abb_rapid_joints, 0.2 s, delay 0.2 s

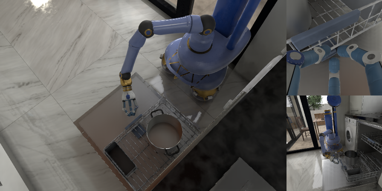R joints 37 79 24 77 64 44 -24, 666 1 285, 49 74 -46, 60 -67 -44, 13, tips 0 -15 147, 12 7 146, -13 7 146. Torso joints 61. Camera 879 436 1574, -25 -34 -91, -74 67 -5
MoveAbsJ [36.6,78.5,24.2,77.1,63.7,44.1,-23.5], vmax, fine, tool0;
g_MoveTo 13.2;
Set_thumb [0.0,-15.1,146.8];
Set_index [12.2,7.2,146.2];
Set_middle [-12.5,7.3,146.2];
Set_torso [60.6];

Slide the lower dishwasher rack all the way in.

MoveAbsJ [36.0,78.4,25.6,78.8,65.1,41.7,-25.0], vmax, fine, tool0;
g_MoveTo 13.4;
Set_thumb [0.0,-14.9,146.7];
Set_index [12.5,7.3,146.4];
Set_middle [-12.8,7.4,146.4];
